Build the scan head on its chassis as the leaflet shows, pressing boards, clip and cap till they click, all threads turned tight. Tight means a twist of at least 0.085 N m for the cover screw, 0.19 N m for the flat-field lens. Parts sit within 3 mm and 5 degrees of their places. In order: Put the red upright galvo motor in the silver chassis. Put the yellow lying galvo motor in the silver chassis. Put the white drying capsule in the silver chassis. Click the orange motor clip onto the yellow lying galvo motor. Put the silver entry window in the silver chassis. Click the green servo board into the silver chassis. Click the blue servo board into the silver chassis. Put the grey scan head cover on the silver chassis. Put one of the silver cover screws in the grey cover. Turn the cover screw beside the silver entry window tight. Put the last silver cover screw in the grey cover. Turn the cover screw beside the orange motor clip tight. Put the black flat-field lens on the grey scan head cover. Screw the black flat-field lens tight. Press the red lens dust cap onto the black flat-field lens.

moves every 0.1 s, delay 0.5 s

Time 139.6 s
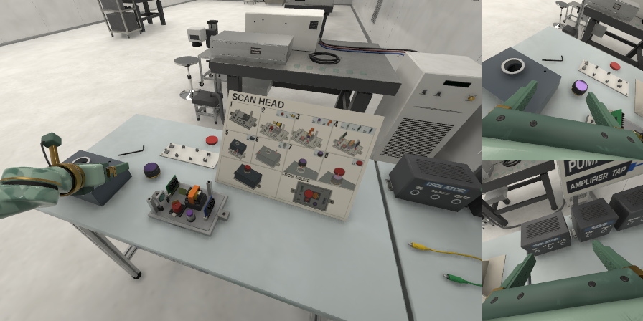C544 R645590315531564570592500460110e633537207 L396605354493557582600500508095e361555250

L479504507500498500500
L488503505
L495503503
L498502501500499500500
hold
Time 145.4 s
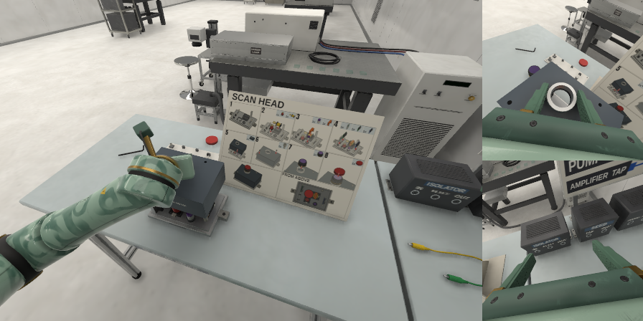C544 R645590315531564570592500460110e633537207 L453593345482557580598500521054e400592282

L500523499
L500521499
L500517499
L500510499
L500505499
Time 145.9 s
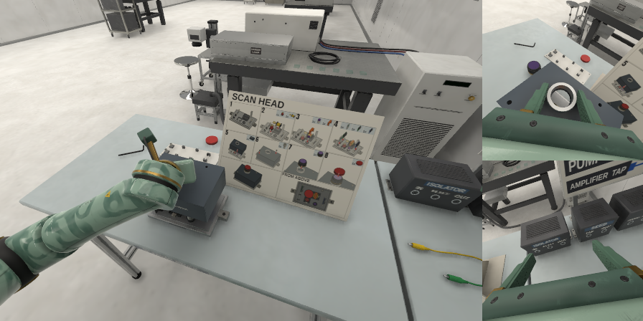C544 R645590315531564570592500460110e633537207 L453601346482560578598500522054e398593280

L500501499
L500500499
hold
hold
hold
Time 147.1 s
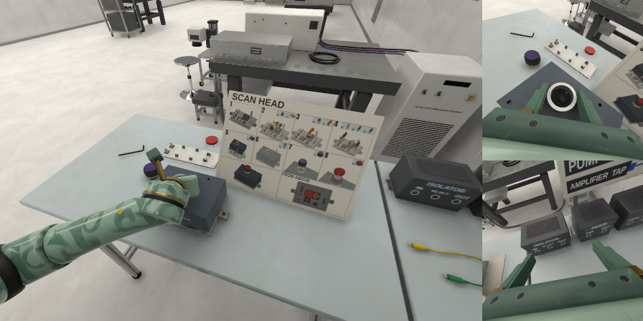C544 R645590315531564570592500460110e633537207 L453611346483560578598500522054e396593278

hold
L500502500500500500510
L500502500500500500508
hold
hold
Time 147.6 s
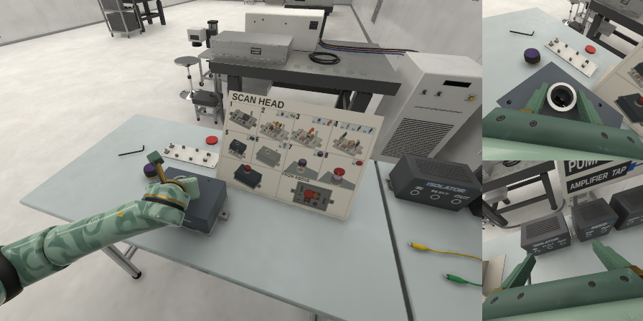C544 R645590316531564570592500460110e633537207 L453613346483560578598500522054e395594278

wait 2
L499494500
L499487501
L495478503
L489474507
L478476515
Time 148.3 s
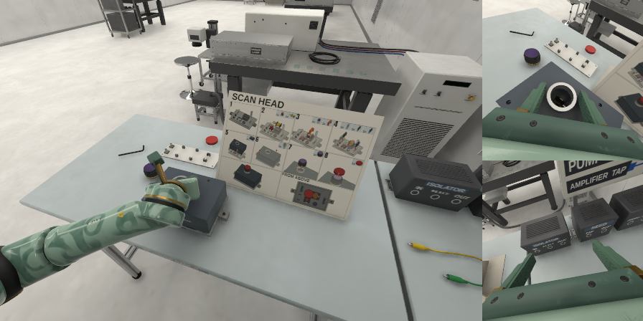C544 R645590316531564570592500460110e633537207 L453613346483560578598500522062e396594278

L470480521
L468487521
L471494518
L478501514
L485505510
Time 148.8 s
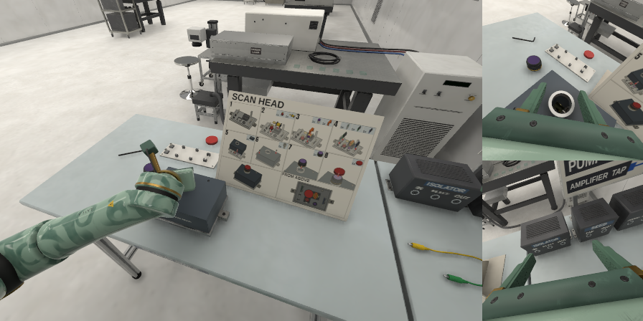C544 R645590316531564570592500460110e633537207 L450604348483560578598500521062e393589280

L493506505
L497504501
hold
L500501499
hold
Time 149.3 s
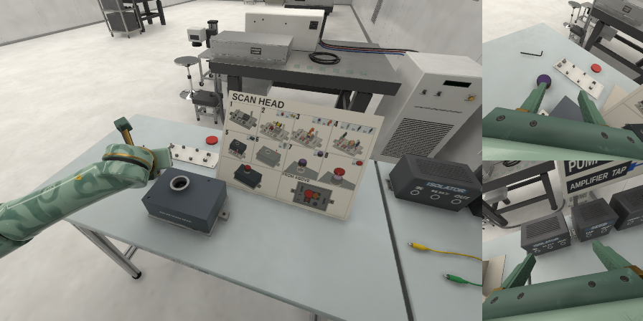C544 R645590315531564570592500460110e633537207 L435600358483560578598500522062e384581278

hold
hold
B500502498
B499506494
B497512490
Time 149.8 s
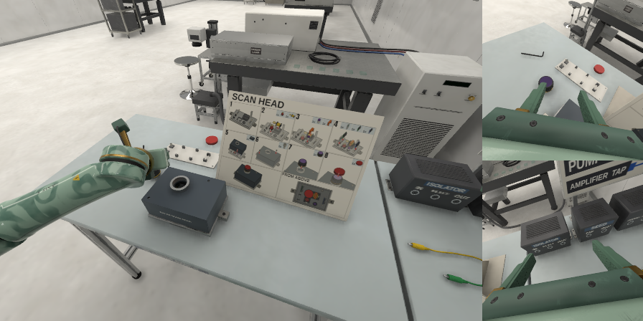C544 R645590315531564570592500460110e633537207 L434602359483560578598500522062e383581277

B496517486
B496521482
B495525478
B494530474
B494535470
B493539466
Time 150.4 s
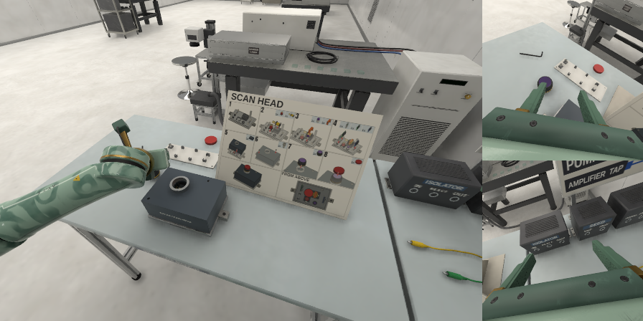C544 R645590315531564570592500460110e631537206 L434602359483560578598500522062e382581277

B492542463
B492545461
B492548459
B491551456
B491553454
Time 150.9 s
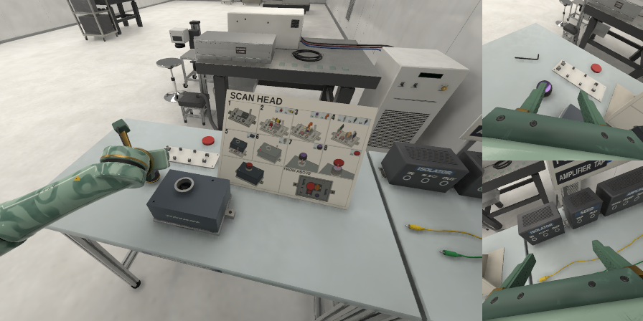C544 R645590316531564570592500460110e630537205 L434602359483560578598500522062e382581278

B491555453
B490556451
B490557450
B490558450
B490558451
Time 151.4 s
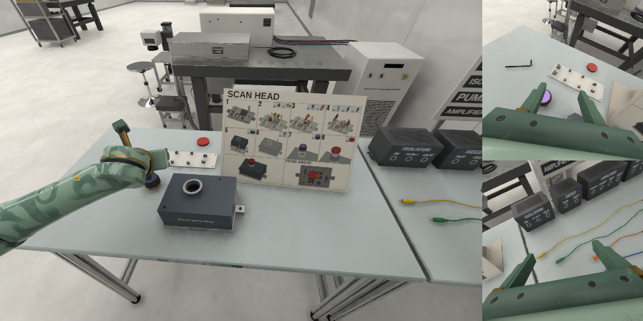C544 R645590315531564570592500460110e630537204 L434602359483560578598500522062e381581278

B490557451
B491557451
B491556452
B491554454
B491552455
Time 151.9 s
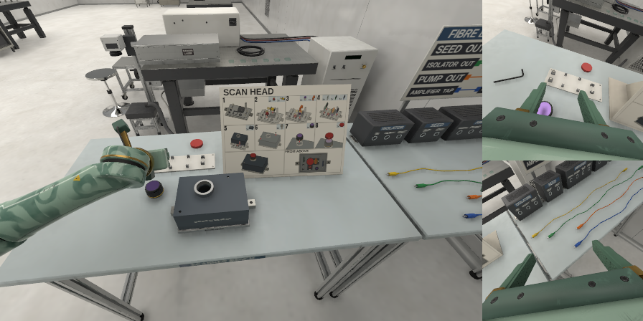C544 R645590316531564570592500460110e630537204 L434602359483560578598500522062e381581279

B491549457
B491546460
B492543463
B493540466
B494536469
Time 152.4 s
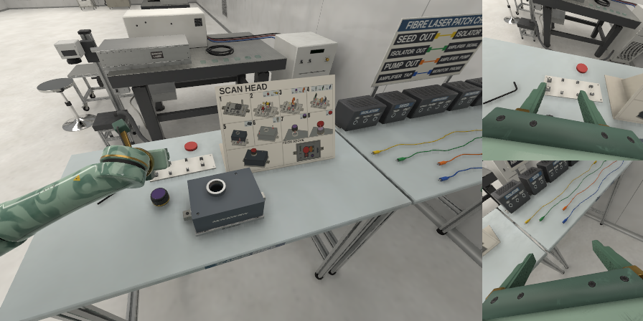C544 R645590316531564570592500460110e630537204 L434602359483560578598500522062e382581279

B494532472
B495527476
B495523480
B496518484
B497514488
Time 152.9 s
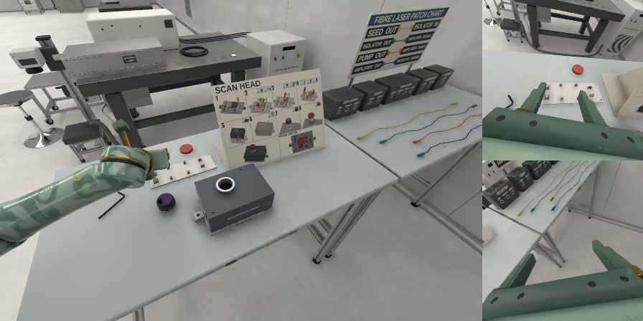C544 R645590315531564570592500460110e631537205 L434602359483560578598500522062e382581278

B498509493
hold
hold
L501499500
hold
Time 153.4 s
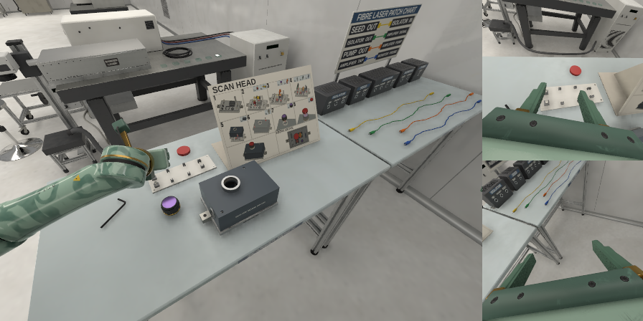C544 R645590316531564570592500460110e633537206 L434602359483560578598500522062e383581277

hold
hold
hold
L499499500497500500497
L497500501494501499493
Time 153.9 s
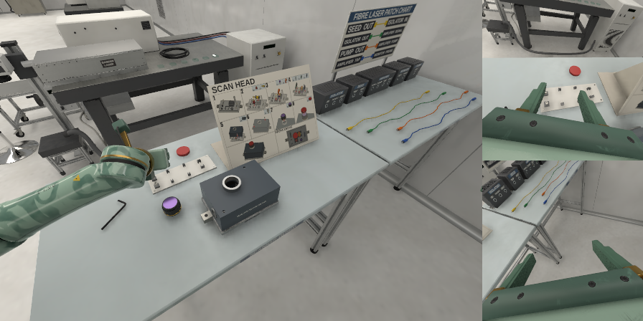C544 R645590315531564570592500460110e633537207 L434602359483560578598500522062e383581277

L495505502490502498500
L493510502486503497495
L494512501483504497500
L494512500482504497495
L495512499482503497500
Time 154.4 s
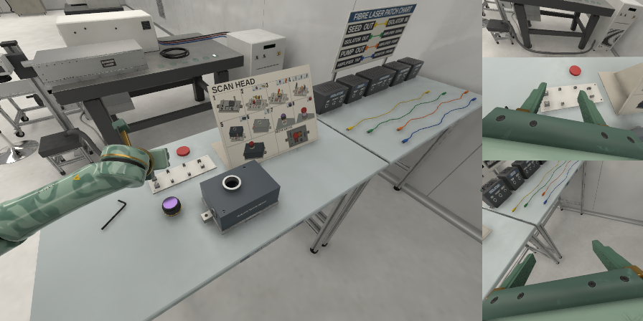C544 R645590316531564570592500460110e633537207 L434601359483562576598500521055e383580278

L495512499482503497496
L496512499482504497500
L495512499482504498500
L495511499482503498500
L495511499482503498500
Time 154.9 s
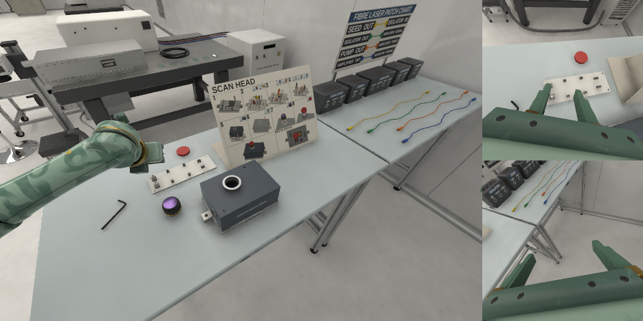C544 R645590315531564570592500460110e633537207 L431607359491582557599500515045e383576281

L495512498483503499500
L496511498484503500500
L497509499487503500500
L498508499490502500500
L498506498493501500500
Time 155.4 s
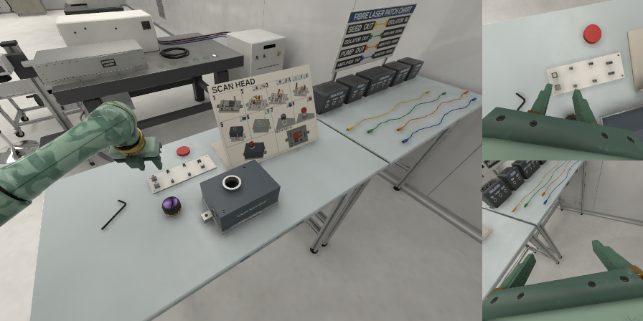C544 R645590315531564570592500460110e633537207 L428614359498596526600499509041e388573287

L499503499496501500500
hold
hold
L500500499
hold
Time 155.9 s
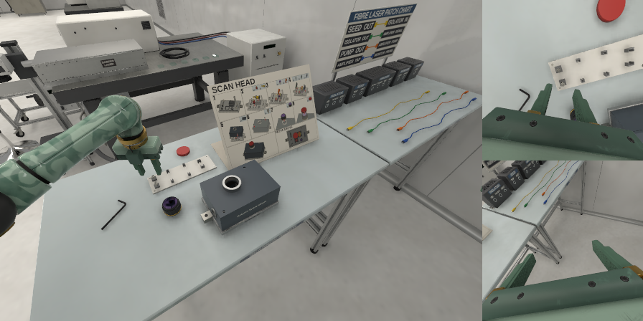C544 R645590315531564570592500460110e633537207 L427619358500600502600500504041e394572293

hold
L499500500
hold
hold
L501505499501500500494
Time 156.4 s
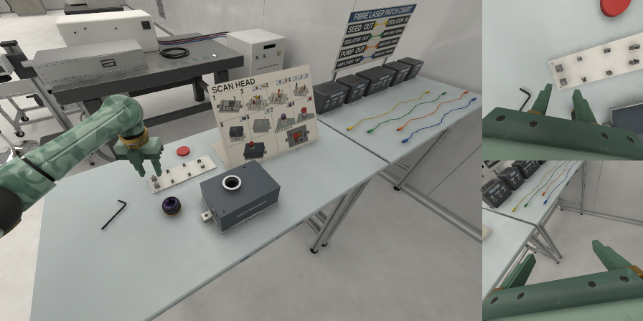C544 R645590315531564570592500460110e633537207 L427620358500600499600500503041e394572293

L502510498502500500485
L502516498
L501519498
L501518499
L501513499
L500508500
L500504500
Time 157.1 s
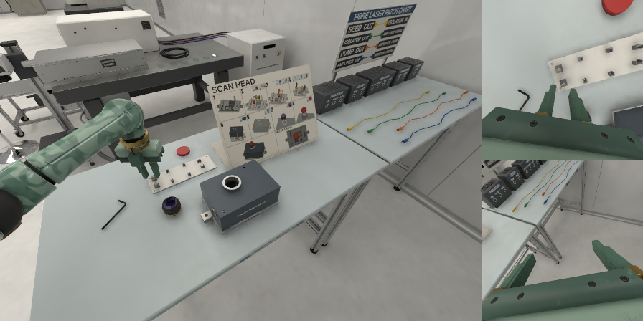C544 R645590315531564570592500460110e633537207 L427623358500600501600500503026e394574292

hold
hold
L500500499
hold
hold
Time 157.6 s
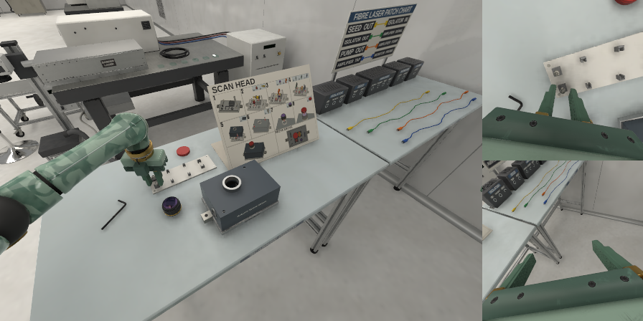C544 R645590315531564570592500460110e633537207 L427631358500600501600500503026e396577291

hold
L500500500500500500474
hold
L500499500
hold
L500496500
L500489499
L501479498
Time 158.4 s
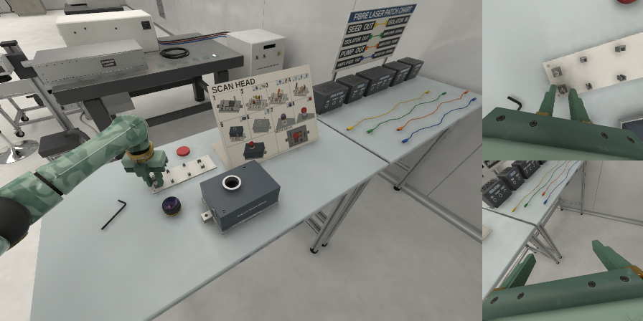C544 R645590315531564570592500460110e633537207 L428631357500600501600500503009e396578291

L504469497
L512464493
L523464486
L533469479
L540476475
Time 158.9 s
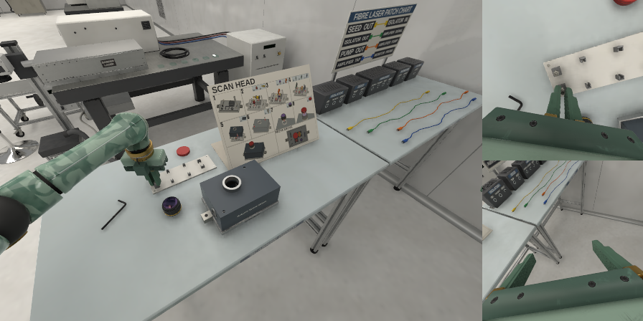C544 R645590315531564570592500460110e633537207 L428628357500600501600500503009e394576292

L543484473498500500500
L545489472
L546492471
L546495471499500499500
L546498471498500499500
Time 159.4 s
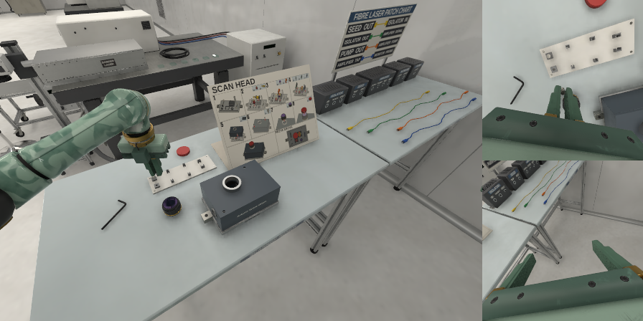C544 R645590316531564570592500460110e633537207 L439611350500600502600500503009e393568295

L546500472e526501513
L542501474e527503511
L537503477
L529504482
L521506486
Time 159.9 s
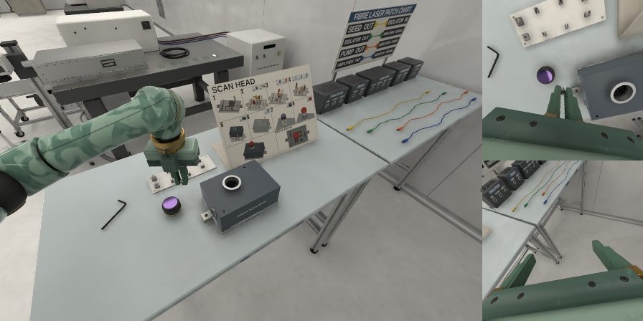C544 R645590316531564570591500460110e633537207 L463606336500600500600500503009e402564301

L513506491
L506504496
L502502498
L501502499
hold
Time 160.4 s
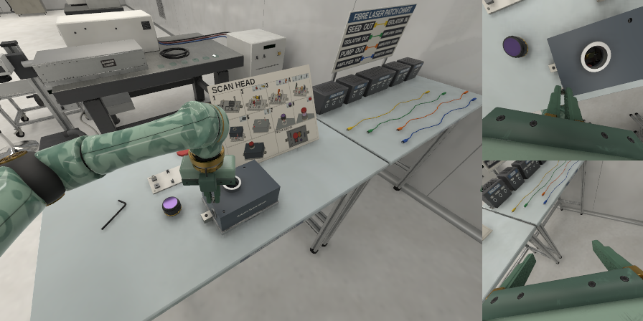C544 R645590316531564570591500460110e633537207 L482608324500600499600500503009e414566306

hold
hold
hold
L501500499502500500500
L503502499503500500500
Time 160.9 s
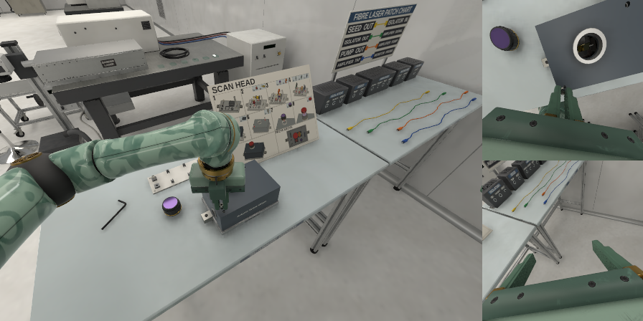C544 R645590316531564570592500460110e633537207 L485610322500600499600500503009e416567306

L503505499503500500500
L501506500
L500506500
L500505500
hold
hold
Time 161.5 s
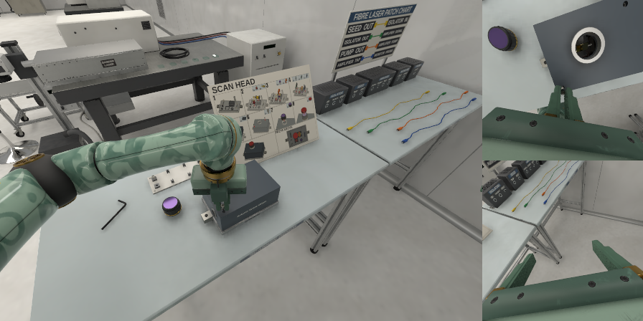C544 R645590316531564570592500460110e633537207 L486611322500600502600500503009e416568306

hold
L500501499
L500503499
L500503500
L499503500
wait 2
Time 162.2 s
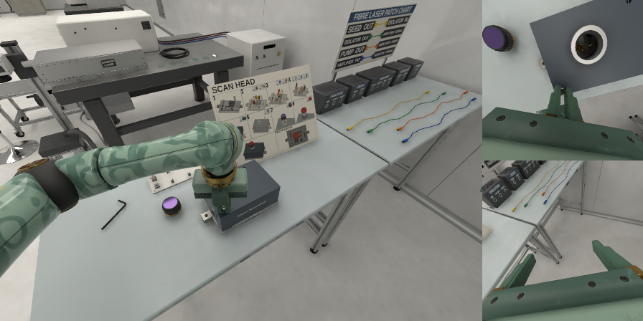C544 R645590316531564570592500460110e633537207 L486613322500600503600500503009e416570305

L500502501
L500503501
L500504501
hold
hold
L500503500500521501500
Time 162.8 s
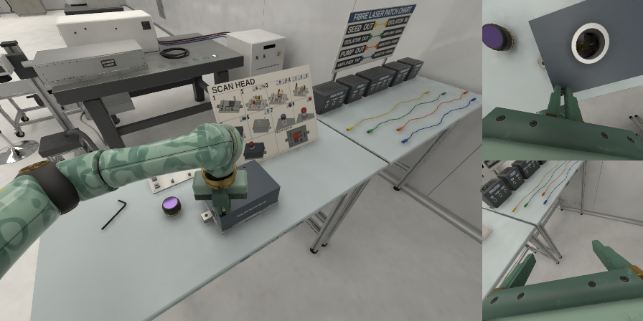C544 R645590316531564570592500460110e633537207 L486614322500600503600500503009e416570305

L500503500500542501500e503514495
L501502500500550501500
L501502500500551501500
L501501500500552502500e506516494
L501500499500552502500
L501500499500551501500
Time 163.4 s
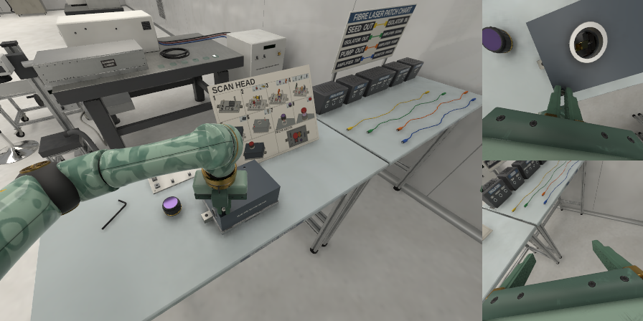C544 R645590316531564570592500460110e633537207 L486614322500600503598501482009e417573304

L501500499500551501500e502508497
L501500499500551501500
L501500499499548501500
L501500499499530501500
L501500499500511500510
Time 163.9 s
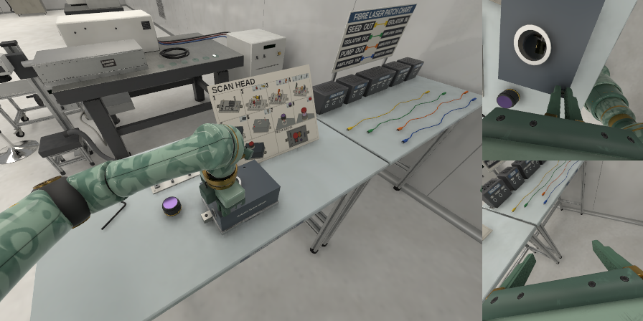C544 R645590316531564570592500460110e633537207 L486614321499600503543503410009e419579301

L501500499500502500508
L501500499500497500500
L500499500500476499500
L499498500500454498500
L498497500500444498500e493485506
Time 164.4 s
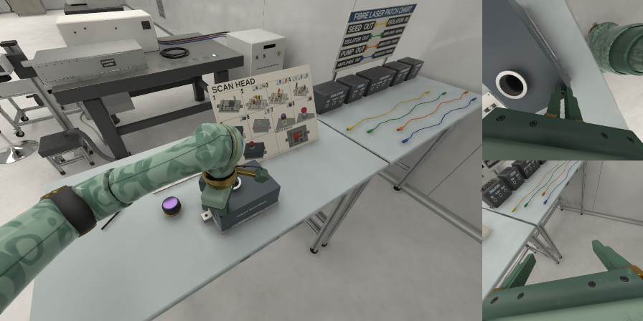C544 R645590315531564570592500460110e633537207 L486614321499600503471503404011e421582300

L499497500500442498500
L500498499500441498500
L500498500500441498500
L500498500500442498500e496486505
L500499500500442498500
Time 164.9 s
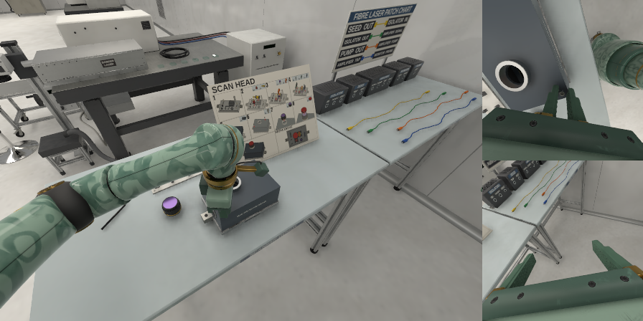C544 R645590315531564570592500460110e633537207 L487614321500600503516503401017e418577302

L500499499500442499500
L499499499500442499500e498486503
L499500499500442498500
L500500499500442498500
L500500500500442498500
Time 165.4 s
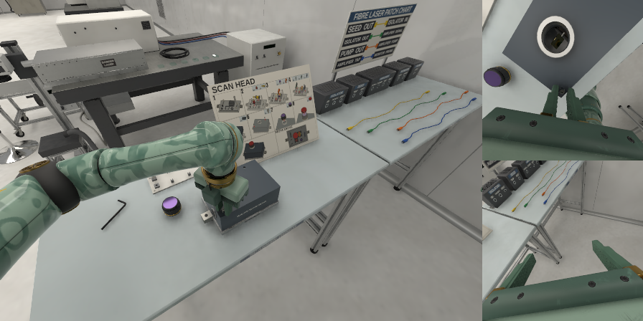C544 R645590315531564570592500460110e633537207 L487613321500600503595501469017e416568305

L500499500500442499500
L500499500500442499500e500487503
L500499499500442498500
L499500499500442498500
L499500500500442498500
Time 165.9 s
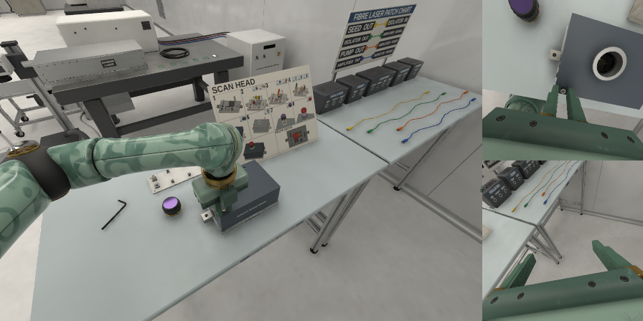C544 R645590316531564570592500460110e633537207 L487613321500600503572498570017e415561307

L500499500500442498500
L500499500500442498500
L500499499500442498500e502489502
L500500499500441498500
L500500499500441498500
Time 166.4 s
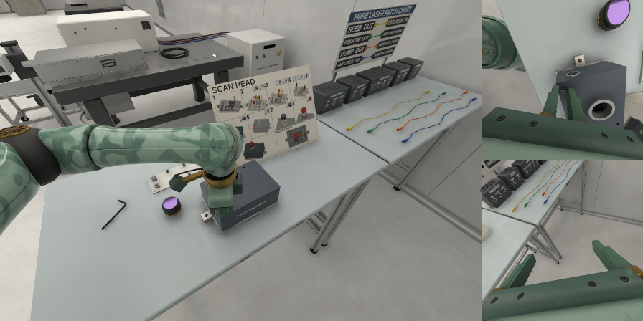C544 R645590316531564570592500460110e633537207 L486613321500600503471497596017e415553309

L500499500500446499500
L500499500500467499500
L500499500500488499483
hold
hold
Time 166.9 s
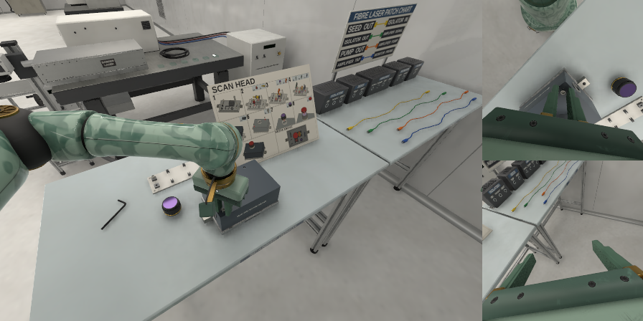C544 R645590315531564570592500460110e633537207 L487613321500600504402499518017e415545309

hold
hold
hold
L500500499500524501500
L500500499500548502500
